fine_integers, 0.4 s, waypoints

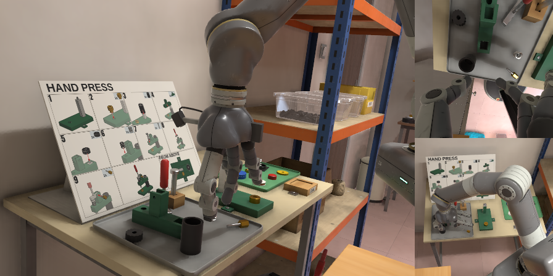R 516 174 94, -1 -4 -100, -36 -93 4, 51, tips 0 -38 176, 30 124 157, 0 36 178, -30 122 159. Camera 508 816 343, 6 -98 -21, -99 -8 9
51561,17381,9388,30480,-5642,-112,5123,0,-3831,17576,3034,12428,15709,0,3621,17776,-3034,12209,15937

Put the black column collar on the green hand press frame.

52417,17901,10622,30509,-5653,-84,5097,0,-3845,17569,3034,12384,15759,0,3634,17770,-3034,12539,15612
